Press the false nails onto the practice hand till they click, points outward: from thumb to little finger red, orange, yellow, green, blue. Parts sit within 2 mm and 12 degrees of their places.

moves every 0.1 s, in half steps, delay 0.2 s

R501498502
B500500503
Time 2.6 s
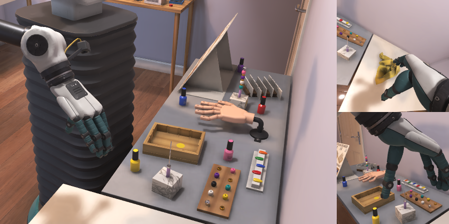C530 R465624436500600500584500445096t515488623i521606624m504606625r487607622l472604602e370563478

B500500511
B500500521
B500500533
B500500543
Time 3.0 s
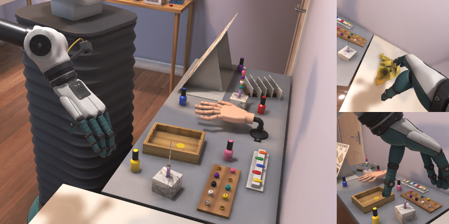C530 R468624437500600500585500447096t515488623i521606624m504606625r487607622l472604602e371561477

B500500553
B500500561
B500500569
B500500575
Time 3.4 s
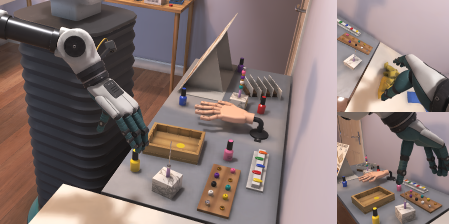C530 R487624442500600500591500458096t515488623i521606624m504606625r487607622l472604602e384561470

B500500580
B500500582
B500500583
B500500583
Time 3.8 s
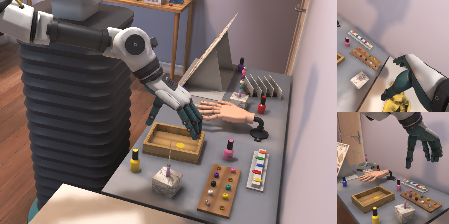C530 R521624459500600500598500482096t515488623i521606624m504606625r487607622l472604602e417561461

R502496504 B500500582
B500500577
B500500575
B500500567
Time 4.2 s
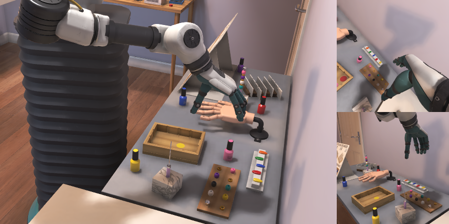C530 R545624479500600500600500502096t515488623i521606624m504606625r487607622l472604602e439561459

B500500560
B500500551
B500500542
B500500532
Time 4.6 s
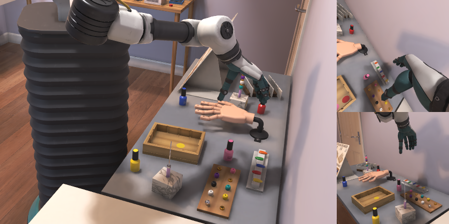C530 R563624501500600500598500521096t515488623i521606624m504606625r487607622l472604602e464562462

B500500520
B500500509
hold
hold
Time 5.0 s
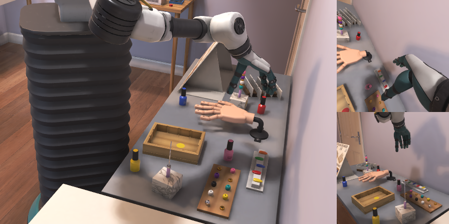C530 R570624512500600500596500529096t515488623i521606624m504606625r487607622l472604602e477562466

hold
R499506503e502504499
R499524503e505504497
R502544504e500540500
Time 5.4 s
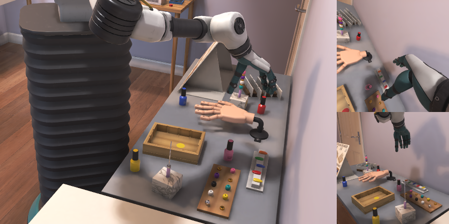C530 R570624512500600500596500529096t515488623i521606624m504606625r487607622l472604602e477562466

R502556504e494598510
R503556505499500503500e489614514
R502548504e501568506
R501534502e525464487
